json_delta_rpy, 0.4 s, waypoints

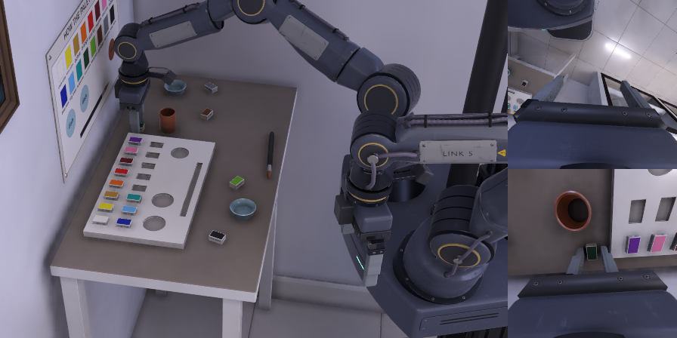R 558 -517 18, 0 1 -100, 32 95 1, 32. L 261 240 270, 0 0 -100, 0 100 0, 110. Base. Camera 643 1154 1209, -17 -76 -62, -98 20 3

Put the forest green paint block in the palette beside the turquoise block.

{"right": {"grip": 0.01}, "left": {"position": {"x": -0.1, "y": 0.2, "z": 0.0}, "rotation": {"roll": -0.1, "pitch": 0.0, "yaw": 0.0}}}
